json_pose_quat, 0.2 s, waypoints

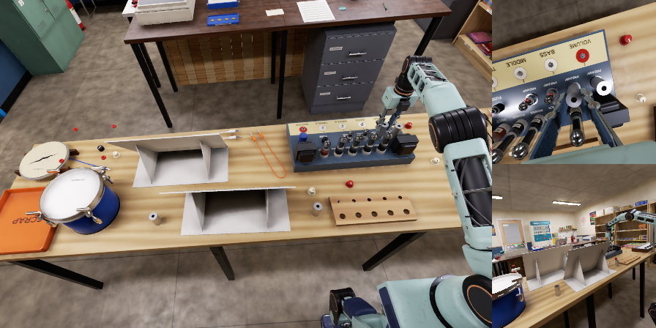R 693 -63 132, 1 -1 -100, 0 -100 1, 30. Base. Camera -17 503 945, 57 2 -82, -5 -100 -6
{"arm": {"position": [0.693, -0.063, 0.132], "rotation": [0.006, 1.000, -0.001, 0.005], "gripper": 0.030}, "base": [0.000, 0.000, 0.000]}

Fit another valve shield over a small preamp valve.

{"arm": {"position": [0.693, -0.063, 0.129], "gripper": 0.022}}
